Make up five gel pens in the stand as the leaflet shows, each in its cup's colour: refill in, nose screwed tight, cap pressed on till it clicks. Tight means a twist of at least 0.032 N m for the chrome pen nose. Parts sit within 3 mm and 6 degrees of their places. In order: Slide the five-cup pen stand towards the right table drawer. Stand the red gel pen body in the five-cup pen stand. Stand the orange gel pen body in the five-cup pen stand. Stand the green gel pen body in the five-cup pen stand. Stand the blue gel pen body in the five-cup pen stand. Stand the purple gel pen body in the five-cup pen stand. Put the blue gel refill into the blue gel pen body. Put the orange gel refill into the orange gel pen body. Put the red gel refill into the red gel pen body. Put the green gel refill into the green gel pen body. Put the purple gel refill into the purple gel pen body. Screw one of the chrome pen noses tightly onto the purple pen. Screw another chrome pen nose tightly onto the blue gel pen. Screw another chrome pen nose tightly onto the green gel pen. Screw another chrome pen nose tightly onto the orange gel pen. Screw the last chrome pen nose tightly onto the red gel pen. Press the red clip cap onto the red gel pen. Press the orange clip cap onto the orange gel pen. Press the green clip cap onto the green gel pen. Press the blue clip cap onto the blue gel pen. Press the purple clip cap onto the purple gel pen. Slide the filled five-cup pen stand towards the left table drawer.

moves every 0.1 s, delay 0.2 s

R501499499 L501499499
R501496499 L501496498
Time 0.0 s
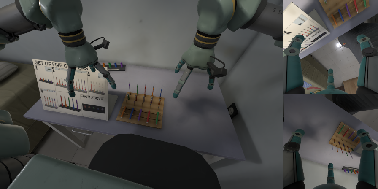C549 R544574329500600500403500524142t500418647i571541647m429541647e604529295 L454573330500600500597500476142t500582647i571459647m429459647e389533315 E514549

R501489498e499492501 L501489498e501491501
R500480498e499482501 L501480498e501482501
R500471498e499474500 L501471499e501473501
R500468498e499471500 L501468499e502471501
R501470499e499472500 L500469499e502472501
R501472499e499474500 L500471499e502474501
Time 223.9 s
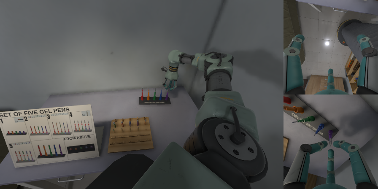C542 R552629415500600500598500518019t500482647i515508647m485509647e580554351 L393575243499600500572501570142t500582647i571459647m429459647e370535179 E455542

R478496470500439500500
R476499468499437500500
R476500468499437500500
R476501468500436500500
R477502468500436500500
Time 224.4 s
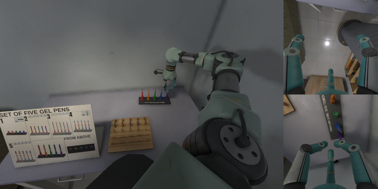C542 R544626404500600500554500584020t500482646i515509647m484509647e585554348 L393575243499600500572501570142t500582647i571459647m429459647e370535179 E455542

R477502468499436500500
R476502469499436500500
R476503469499436500500
R476504469500436500500
R477505468500436500500e495499503 Le500500502
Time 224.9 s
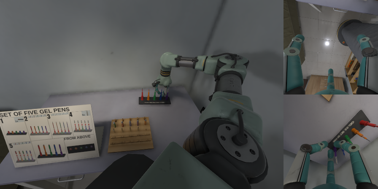C542 R534627392501600500465500594020t500482646i515509647m484509647e586555347 L393575243499600500572501570142t500582647i571459647m429459647e370535180 E455542

R477505468499436500500
R476505468499436500500
R476506468499436500500
R477507469499436501500
R477508469499436500500
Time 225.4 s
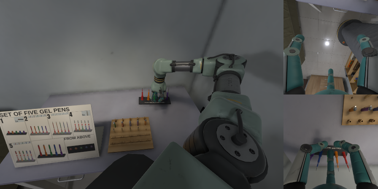C542 R524630379501600500404501527020t500482646i515509647m484509647e584555348 L393575243499600500572501570142t500582647i571459647m429459647e370535180 E455542

R477508469500436500500
R476508469500436500500e483500511
R477509468500436501500
R476509468499436500500
R477510468499436500500
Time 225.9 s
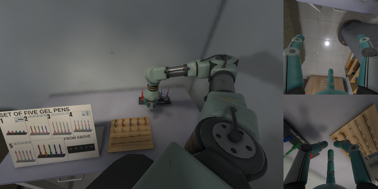C542 R514634367501600500421501439020t500482646i515509647m484509647e579556352 L393575243499600500572501570142t500582647i571459647m429459647e370535180 E455542

R477511469500436500500
R477512469500436501500
R477512469500436501500
R478512470499439500500
R481513473500445500500
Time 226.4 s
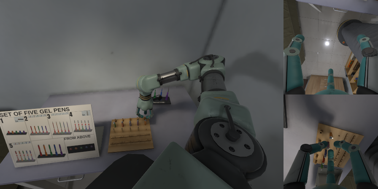C542 R504639354501600500502500400020t500482646i515509647m484509647e570559356 L393575243500600500572501570142t500582647i571459647m429459647e370535180 E455542

R486516480500461500500
R492518488500477500500
R497514494500490500500
hold
R501502499500499501500
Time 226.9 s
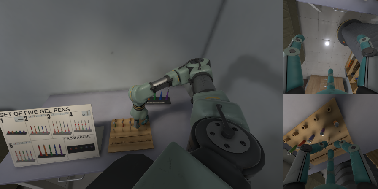C542 R497646345501600500560499420020t500482646i515509647m484509647e562564358 L393575243500600500572500570142t500582647i571459647m429459647e370535180 E455542

hold
hold
hold
hold
hold
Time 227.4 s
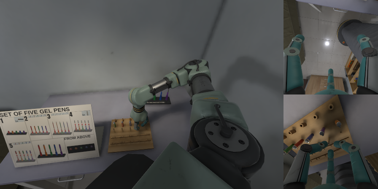C542 R497647345500600500561500421020t500482646i515509647m484509647e562564358 L393575243500600500572501570142t500582647i571459647m429459647e370535180 E455542

hold
R500499500
hold
R500499500
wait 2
R499504500
R497511500e491504502
R497518499e489507502
R498522499
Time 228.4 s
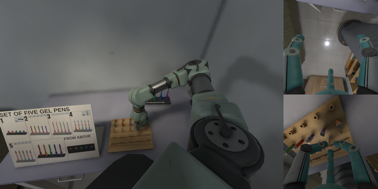C542 R497649346500600500561500421020t500482646i515509647m484509647e561565358 L393575243500600500572501570142t500582647i571459647m429459647e370535180 E455542

R500521499
R500518499
hold
hold
R501500499
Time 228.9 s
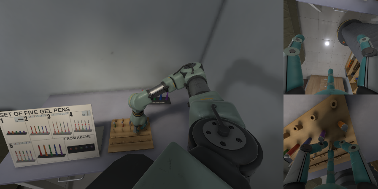C542 R496657346500600500561500421020t500482646i515509647m484509647e558569358 L393575243500600500572501570142t500582647i571459647m429459647e370535179 E455542

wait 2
Rt500505500i496497500m504498500
hold
Rt500505500i496497500m504498500
Rt500505500i495497500m505497500
Rt500505500i495498500m505497500
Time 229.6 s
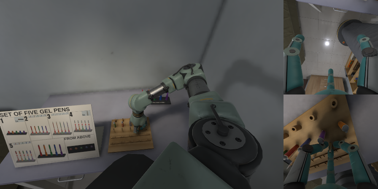C542 R496658345500600500561500421012t500487647i512507647m487507647e559569358 L393575243500600500572501570142t500582647i571459647m429459647e370535180 E455542

Rt500505500i495498500m505497500
Rt500501499i498499499m502499499
Rt500506496i492495494m509495494
Rt500511493i485491489m515491489
Rt500515492i482490488m518489488
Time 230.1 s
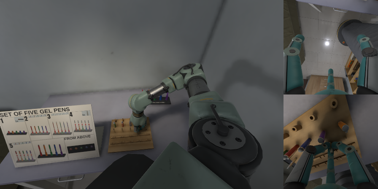C542 R496657346500600500561500421006t500489647i509505648m490506648e559569358 L393575243500600500572500570142t500582647i571459647m429459647e370535180 E455542

Ri483491489m517490488
Rm517490489
Rt500513493
hold
R501494499
R501484499
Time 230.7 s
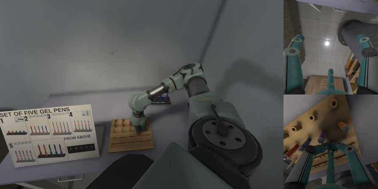C542 R496658346500600500561500421003t500491646i508504646m491505646e559569358 L393575243500600500572501570142t500582647i571459647m429459647e370535179 E455542

R502471501
R503459504500501500500
R510455515500503500500
R521459532500507500500
R531466547500509500500
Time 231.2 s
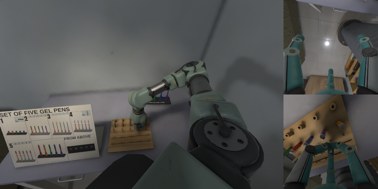C542 R497648346500600500561500421003t500491646i508504646m491505646e563563358 L393575243500600500572501570142t500582647i571459647m429459647e370535179 E455542

R537471556500510500500
R539473559500510500500
R539475560500510500500
R538475561500510500500
R538476561500510500500
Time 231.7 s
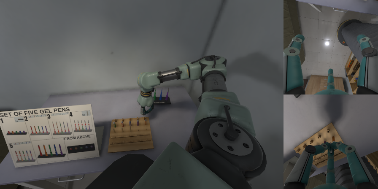C542 R509635367500600500550500414003t500491646i508504646m491505646e578557352 L393575243500600500572501570142t500582647i571459647m429459647e370535179 E455542

R538477561500510500500
R539478561500509499500
R538478561501509499500
R538478561501509499500e487494508
R536481558501508500500e482494510
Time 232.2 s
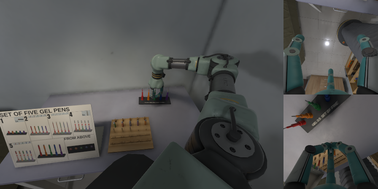C542 R526626393500600499537499407003t500491646i508504646m491505646e581556351 L393575243500600500572501570142t500582647i571459647m429459647e370535179 E455542

R533485552501507500500e478496512
R525496539501505500500e478501511
R515508523e483504509
R507514510
R502510502
